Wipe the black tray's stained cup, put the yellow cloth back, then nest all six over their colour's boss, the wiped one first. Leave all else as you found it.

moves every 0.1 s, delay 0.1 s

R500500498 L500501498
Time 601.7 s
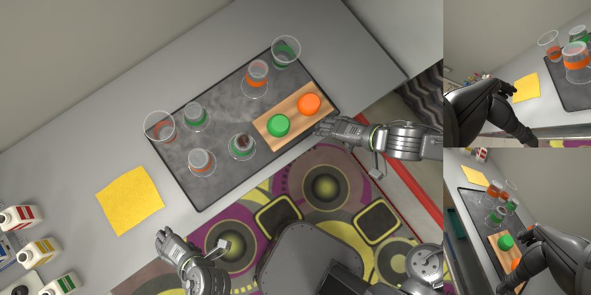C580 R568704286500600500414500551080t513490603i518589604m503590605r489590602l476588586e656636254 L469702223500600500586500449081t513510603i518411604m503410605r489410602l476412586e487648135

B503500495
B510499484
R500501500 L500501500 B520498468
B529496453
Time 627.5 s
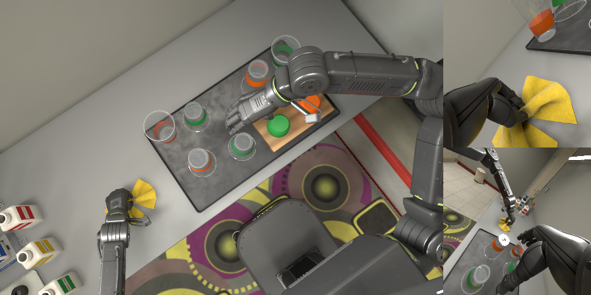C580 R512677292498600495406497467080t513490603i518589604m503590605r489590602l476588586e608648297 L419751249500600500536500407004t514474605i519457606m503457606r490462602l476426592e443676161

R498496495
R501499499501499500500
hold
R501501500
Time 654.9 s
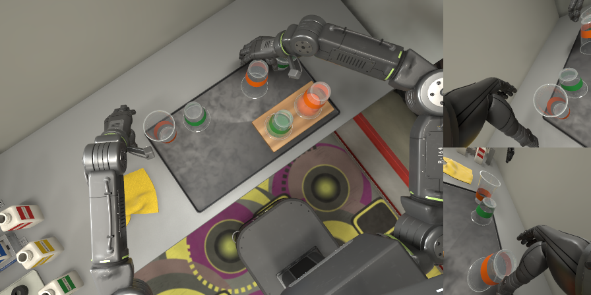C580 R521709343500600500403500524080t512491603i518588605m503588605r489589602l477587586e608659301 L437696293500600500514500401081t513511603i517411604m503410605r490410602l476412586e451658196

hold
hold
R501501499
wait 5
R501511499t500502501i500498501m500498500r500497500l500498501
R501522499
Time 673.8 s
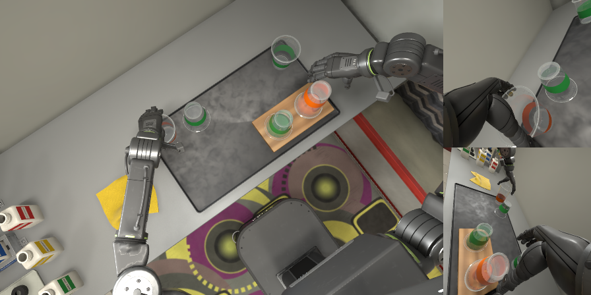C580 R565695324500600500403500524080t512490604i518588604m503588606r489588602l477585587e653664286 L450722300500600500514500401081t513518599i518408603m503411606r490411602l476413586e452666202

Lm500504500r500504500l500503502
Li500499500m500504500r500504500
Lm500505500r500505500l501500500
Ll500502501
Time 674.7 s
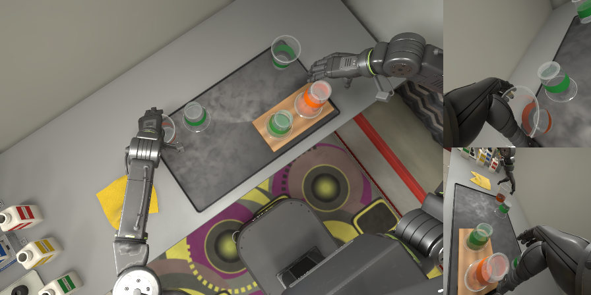C580 R565695324500600500403500524080t512490604i518588604m503588606r489588602l477585587e653664286 L450722300500600500514500401081t513517600i518409603m503417605r490419602l477419589e452667202

hold
Li500502501r500501500
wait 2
R497496498495502502500 L500483499
R494492497490505505500 L500465499
R492488497486508508500 L501448498e504477498
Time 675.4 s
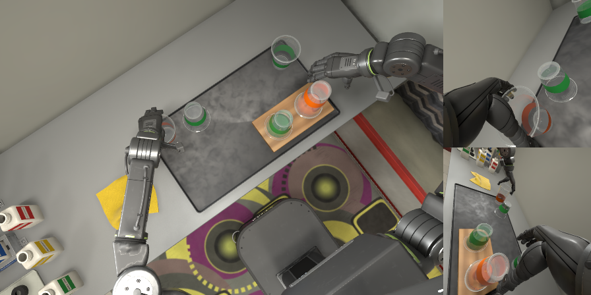C580 R565695323499600499403500525080t512490604i518588604m503588606r489588602l477585587e653664286 L450721300500600500514500401081t513516600i518410603m503418605r490419602l477419589e452666202

R491487497484509509500 L503443498501500499500e505476498
R491486497483510509500 L506447497503500495500e503481496
R490486497483510509500 L508457497506500490500e500489492
R490486497483510509500 L509467496509500485500
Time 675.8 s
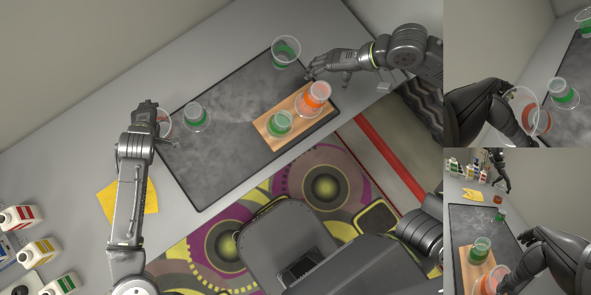C580 R562691323490598483406496534080t512490604i518588604m503588606r489588602l477585587e652663287 L450704300500600501514500401081t513516600i518410603m503418605r490419602l477419589e453658201

R489486496483510510500 L510473496511501482500
R490486496483510510500 L513476495512501481500
R490487496483511510500 L515478495513501481500
R491487496483511510500 L518479495513500481500
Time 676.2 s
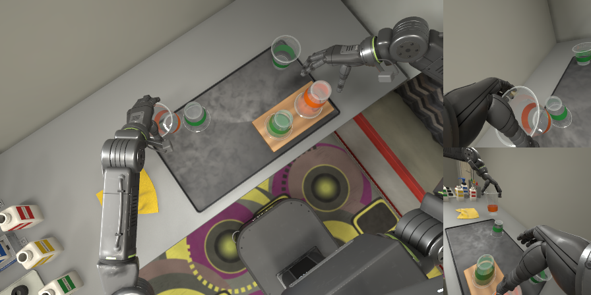C580 R557685321474589464412494547080t512490604i518588604m503588606r489588602l477585587e651663287 L455691299521597513515510402081t513516600i518410603m503419605r490419602l477419589e451659196

R490487496482510510500 L520480495512501480500
R490487496482510510500 L522481494512501480500
R490487496482510509500 L524481494512501481500
R490488496483510509500 L527482494512500481500
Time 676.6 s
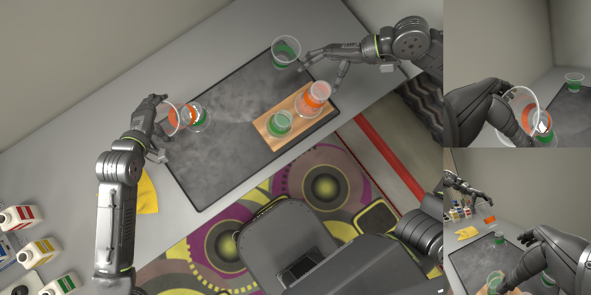C580 R553680320458576450420495559080t512490604i518588604m503588606r489588602l477585587e651664288 L463683298543587526518520404081t513516600i518410603m503419605r490419602l477419589e448663190

R491488495483510510500 L530483494512501481500e495511487
R491488495483510510500 L530485494512501480500e496510490
R491487495483510510500 L529486495513501480500
R490488495483510510500e501499499 L528486495513501480500
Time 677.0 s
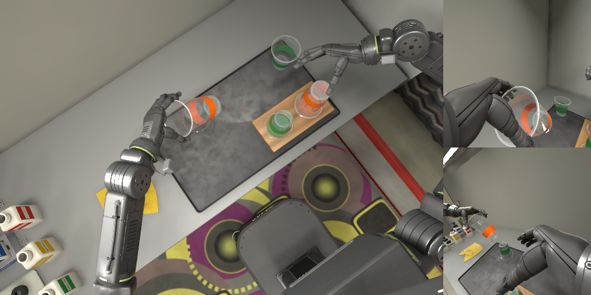C580 R549675318444559442428500569080t512490604i518588604m503588606r489588602l477585587e652665287 L473676297561570537523529407081t513516600i518410603m503419605r490419602l477419589e446667185

R490488495482510510500 L528486495512501481500
R490488495483510510500 L528487494512501481500
R490488495483510509500 L529487495512501481500
R490488494483511509500 L529488495512501480500
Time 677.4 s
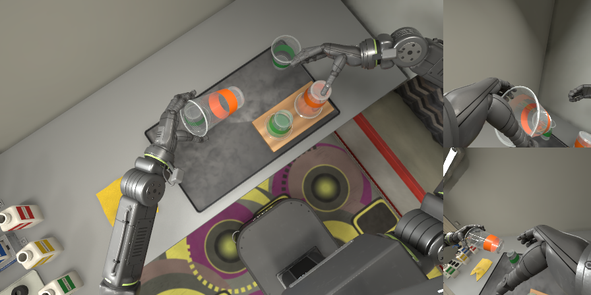C580 R545669317430538439437507577080t512490604i518588604m503588606r489588602l477585587e653666286 L483670296575548545530536412081t513516600i518410603m503419605r490419602l477419589e444672183

R490488494482510509500 L529488495512501480500
R490488494482510510500 L529488495513501480500
R490488494483510510500 L528487495513501481500
R491489494485509509500 L525489496511501483500
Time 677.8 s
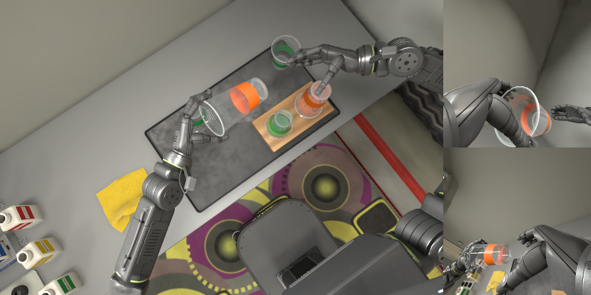C580 R541664316420517443445517582080t512490604i518588604m503588606r489588602l477585587e654666286 L494664294584522550539541417081t513516600i518410603m503419605r490419602l477419589e444679183

R493491495488507507500 L521491496509500486500
R496494496493505504500 L513495497
R498498497 L507498498503500496500
R499499498499501501500
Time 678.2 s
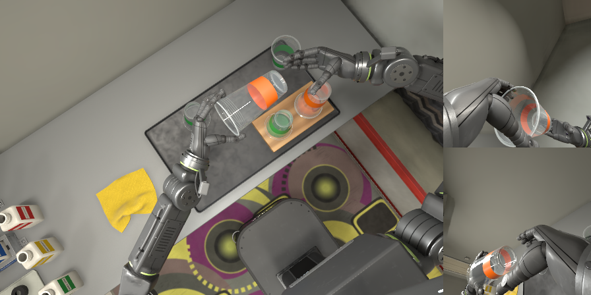C580 R538660315414501449451525583080t512490604i518588604m503588606r489588602l477585587e655666285 L501660293586501551546542422081t513516600i518410603m503419605r490419602l477419589e445686186

hold
R500501499
hold
hold
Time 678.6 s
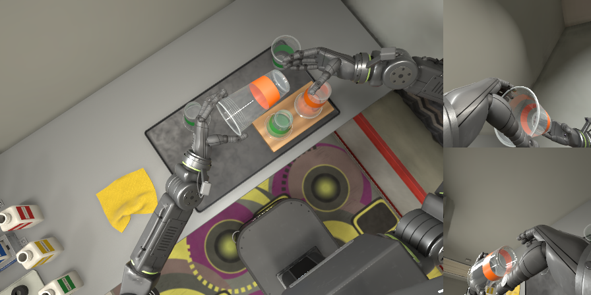C580 R538660315414500450451526583080t512490604i518588604m503588606r489588602l477585587e655666285 L501660294586500551546542422081t513516600i518410603m503419605r490419602l477419589e446687187

R489502498500496500500t500503501i500498501m500498500r500498500l499500500e489502509
R477503497500493501500i500496501m500500499e477503517
R468504492499492501500t500506502i500494502m500499500l500501500e472504520
R466503487499494501500t500501500i500499500e472502518
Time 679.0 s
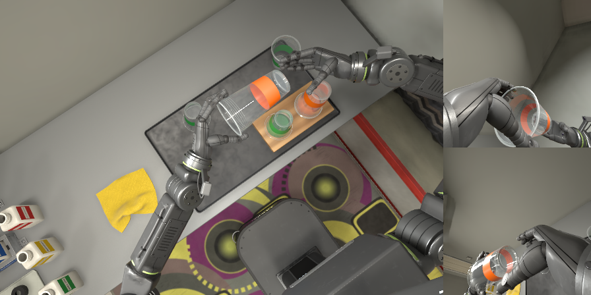C580 R535660314416500446448526581080t513492604i518586605m503587605r489587602l477584588e652666288 L502660293586500551546542422081t513516600i518410603m503419605r490419602l477419589e446687187

R471501483m500498500e476501514
R477500483e483496509
R486500488i500503499e489495505
Re493497503
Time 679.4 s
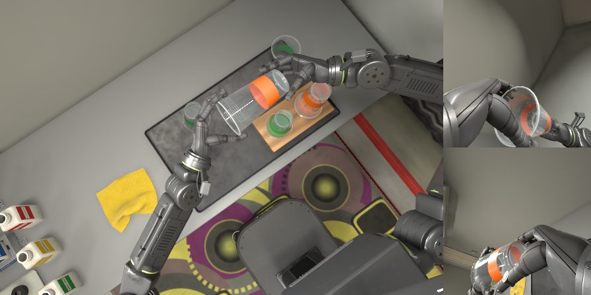C580 R524661310419498442444526578078t513493604i518582606m503586605r489586602l477585587e644667293 L501660294586500551546542422081t513516600i518410603m503419605r490419602l477419589e446687187

Rt500499500i500505499m500499500r500498500
R500501498t500505501i500501499m500498500r500499500
Rt500499500i500502499m500500501
Rt500499500m500501500r500501500
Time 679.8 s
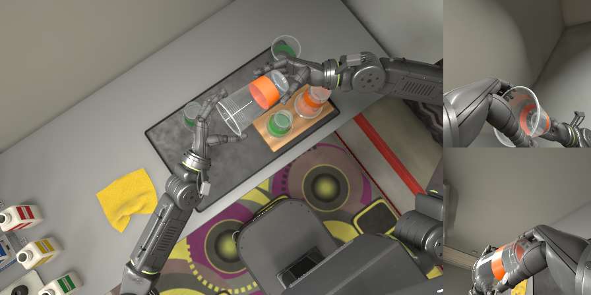C580 R522661309419498442444526578078t513494605i518584606m503585605r489585602l477585587e642666294 L501660294586500551546542422081t513516600i518410603m503419605r490419602l477419589e446687187

Rt500501500i500498500m500497500r500498500
Rt500504500i500494500r500495500l500498501
Rt500504500m500495500
Rt500503500i500496500m500495500r500495500
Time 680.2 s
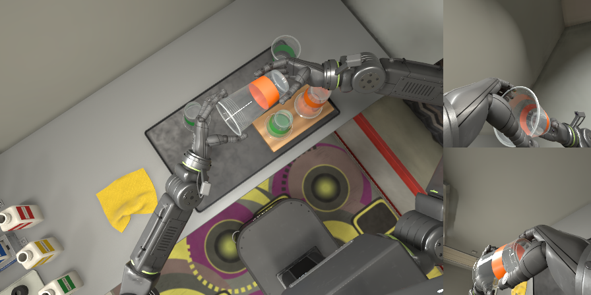C580 R522661309419498442444526578071t513497605i518580605m503582605r489582602l477584588e642666294 L501660293586500551546542422081t513516600i518410603m503419605r490419602l477419589e446687187

Rt500503500i500495500m500495500r500495500
Rt500503500i500495500m500495500r500495500
Rt500503500i500495500m500495500r500495500
Rt500503500i500495500m500495500r500495500
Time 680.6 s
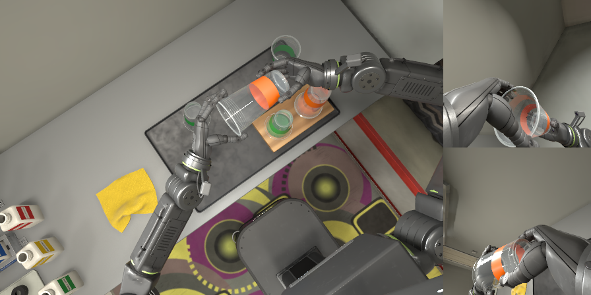C580 R522661309418498442444526578062t513501605i518575605m503576605r489576602l477583588e642666294 L501660293586500551546542422081t513516600i518410603m503419605r490419602l477419589e446687187

Rt500503500i500495500m500495500r500495500
Rt500502500i500499500m500500499r500495500l500496502
Rt500504500m500501500l500491504 Lt500498501i499502501m500501500l500501500
Rt500506500i500499500m500499500r500497500l500487503
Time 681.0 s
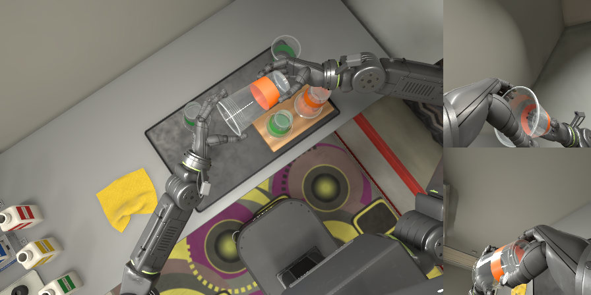C580 R522661309418498442444526578059t513501605i518572605m503574605r489570602l477581589e642666294 L501660293586500551546542422081t513516600i518410604m503419605r490419602l477419589e446687187

Rt500505500i500498500
Ri500497500m500497500r500499500 Lm500501500
Rl500499500 Li500503501
Rm500498500
Li500502501
Lt500499500i500499500l500499500
Lt500501500m500499500r500499500
Lt500502499i500500499m500498500r500498500
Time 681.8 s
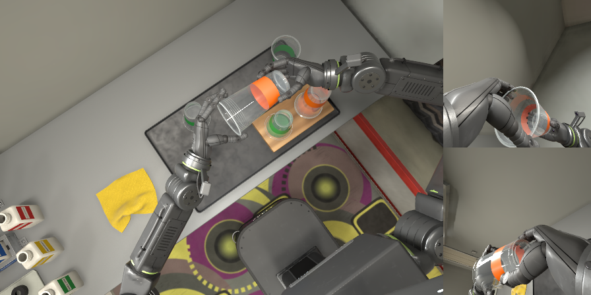C580 R522661309418498442444526578058t513502604i518572605m503574605r489569602l477569592e642666294 L501660293586500551546542422081t513516600i517408603m503420605r490419602l477422591e446687187

Lt498502499i500499499m500497500r500497500l500498499
Lt500502499i500497498m500497500r500497500l500497499
Lt503504497i500492495m500493500r500493500l500494497
Lt501510492i500486489m500482493r500487496l500488493
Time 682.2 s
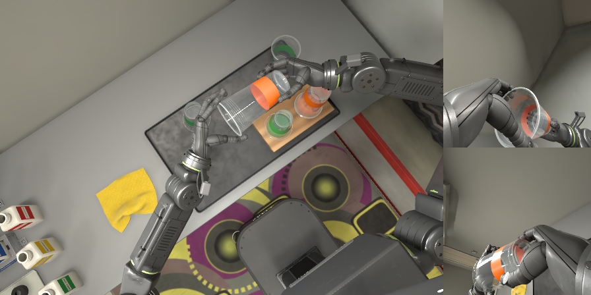C580 R522661309418498442444526578058t513502604i518572605m503574605r489569602l477569592e642666294 L501660293586500551546542422081t513520598i517408603m503416606r490416602l477419589e446687187

Lt499512488i500483486m500481490r500480490l499482487
Lt498509492i500488490
Lt500504496i500497497m500491494r500491493
Lt500499502i500502502r500496497l499496496
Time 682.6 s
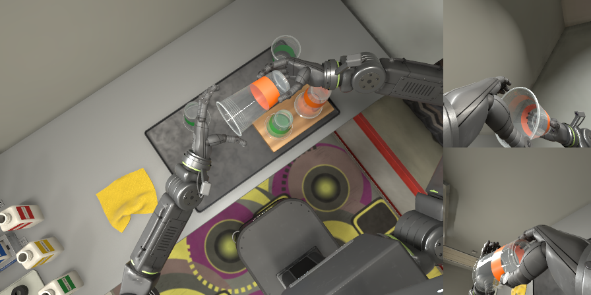C580 R522661309418498442444526578058t513502604i518572605m503574605r489569602l477569592e642666294 L501660293586500551546542422081t512531589i517391591m503397596r490396593l476401577e446687187

Lt500497503r500498498l499497496
hold
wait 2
R503500500 L498501498
R514501508501499500500 L486503492500500501500
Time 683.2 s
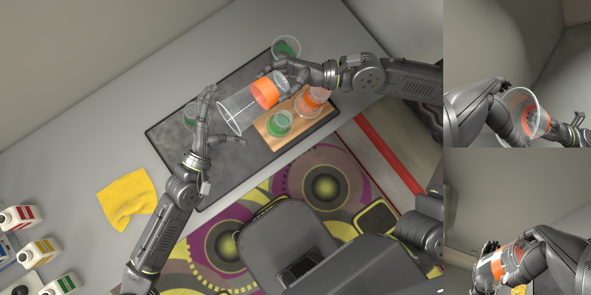C580 R522661309419498442444526578058t513502604i518572605m503574605r489569602l477569592e642666294 L501660293586500551546542422081t512528592i517394593m503393594r490393591l476400575e446687187

R526503515503498499500 L473506486499501503500
R527503516508496496500 L470510487495501509500
R522502512513494493500e505500497 L475512492493502516500
R516501508517492491500 L480515499491502520500
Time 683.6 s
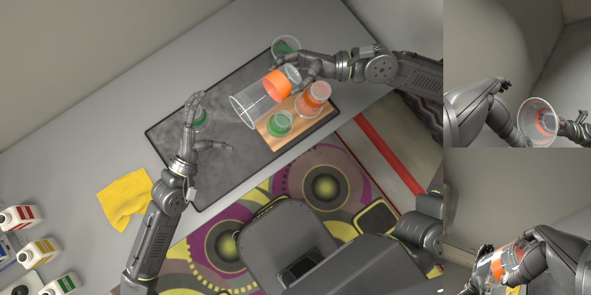C580 R530662313420504440442523578058t513502604i518572605m503574605r489569602l477569592e646670292 L493662290586507550543543420081t512528592i517394593m503393594r490393591l476399575e445692182

R514502506518491491500 L483519503490503521500e498484502
R514502506519490491500 L484524507490503522500
R514503505519490490500 L486527509490503522500
R515503505519491490500 L487531512490502522500
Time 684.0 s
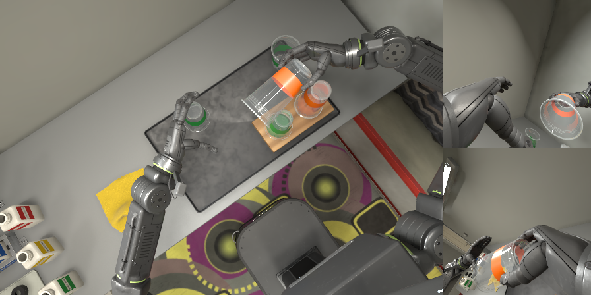C580 R535663316429526435436513576058t513502604i518572605m503574605r489569602l477569592e646668292 L487670292583534544528542414081t512528592i517394593m503393594r490393591l476399575e445688182

R516503504519491490500 L488533514490502522500
R517504504519491490500 L489535516490502522500
R517505504518491490500 L491535517490502522500
R517506504518491490500 L492533517490502522500e506485524
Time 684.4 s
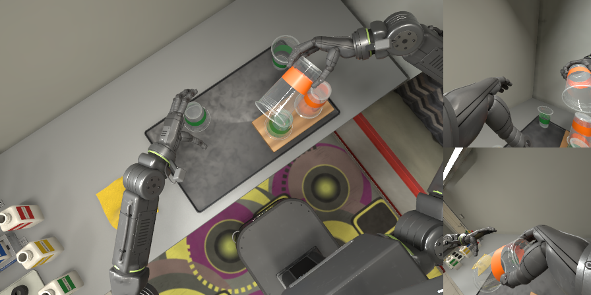C580 R541665318441550436429505570058t513502604i518572605m503574605r489569602l477569592e646667292 L482683297572560536515538409081t512528592i517394593m503393594r490393591l476399575e445685187

R517506503519491490500 L493532516490502522500e507484525
R517505502519490490500 L493531515490502522500e508484525
R517506502519490490500 L493531515490502522500
R516506502519491490500 L493531516490502522500
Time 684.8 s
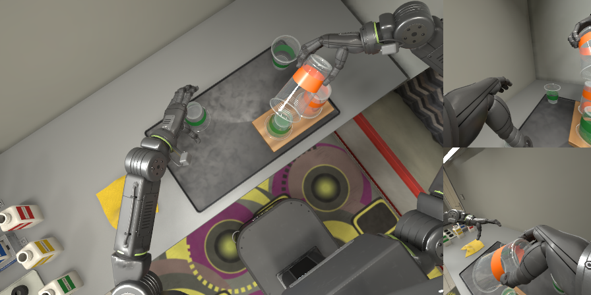C580 R548667320455569444422499562058t513502604i518572605m503574605r489569602l477569592e646665292 L479695303554580526503529404081t512528592i517394593m503393594r490393591l475399574e448681195

R515506502519491490500 L493531516490502523500
R515505501519491490500 L494531516490502523500
R514506500518491490500 L494532516490502522500
R514506500518491490500 L494532516491502522500
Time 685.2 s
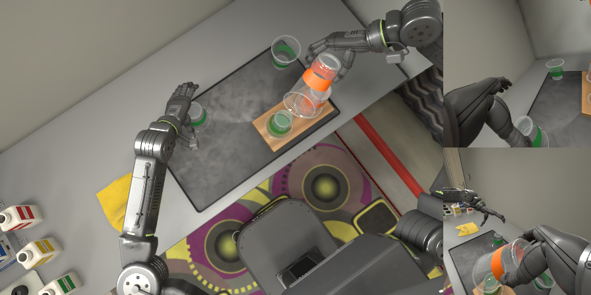C580 R554670321470585458415496553058t513502604i518572605m503574605r489569602l477569592e646664291 L476707309531594514494516402081t512528592i517394593m503393594r490393591l475398574e452677204

R514506500519491490500 L495532515491502522500
R514506501519490490500 L495528513492502520500
R515506501519490490500 L496523510493502516500
R514507500518491490500 L498514506496501510500
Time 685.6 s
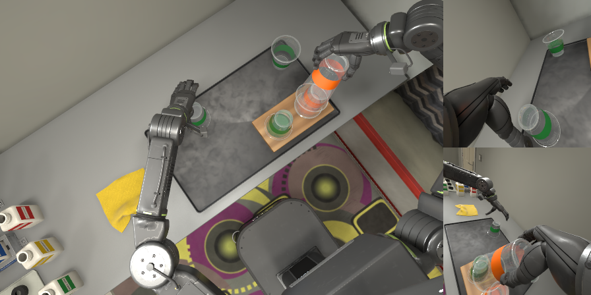C580 R559673322485596476409496542058t513502604i518572605m503574605r489569602l477569592e647663291 L473717314507600502489503401081t512528592i517394593m503393594r490393591l475398574e459676214

R513508499518491491500
R510509498516492492500 L500502499500500502500
R506509498513494493500e503498497
R503507499 L500501499e502497501
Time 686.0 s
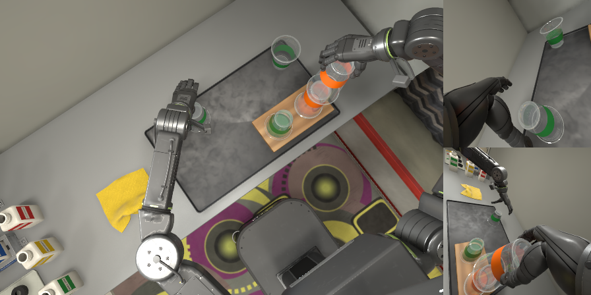C580 R564676323497600495405499532058t513502604i518572605m503574605r489569602l477569592e649663289 L473720315500600500488500401081t512528592i517394593m503393594r490393591l475398574e462675218

R501504499504498498500
L500500499
hold
hold
